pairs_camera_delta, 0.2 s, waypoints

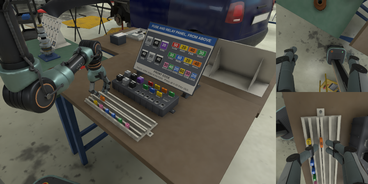R -181 2 867, 6 76 64, 68 -50 54, 18, tips 0 -18 145, 12 17 146, -12 17 146. L -733 -303 1010, -1 81 59, 96 18 -23, 126, tips 0 75 145, 12 -74 147, -12 -74 147. Base. Camera 1442, 1 -81 -59

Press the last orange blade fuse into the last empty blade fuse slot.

R: position x=+0 y=+8 z=+6 grip=-1 thumb thumb_x=+0 thumb_y=+1 thumb_z=+0 index index_x=+0 index_y=+0 index_z=+0 middle middle_x=+0 middle_y=+0 middle_z=+0 | L: position x=+0 y=+0 z=+0 rotation rx=+0.1 ry=+0.0 rz=+0.0 | base forward=+0 left=+0 turn_left=+0.0
